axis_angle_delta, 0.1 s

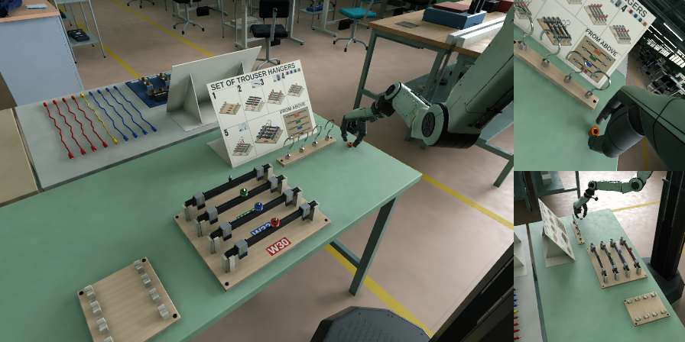R 449 -443 29, 0 1 -100, 95 -31 -1, 14, tips 20 33 149, 21 80 150, 8 52 89, -14 48 80. Base. Camera 177 621 709, 43 -64 -63, -82 -57 2

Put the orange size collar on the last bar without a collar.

position: 0.0 0.0 -0.9; rotation: -0.69 -0.71 -0.10 0.4; gripper: 0.8; thumb: -0.1 0.4 0.0; index: 0.0 -0.5 0.0; middle: 0.0 0.0 0.0; ring: 0.0 0.0 0.0
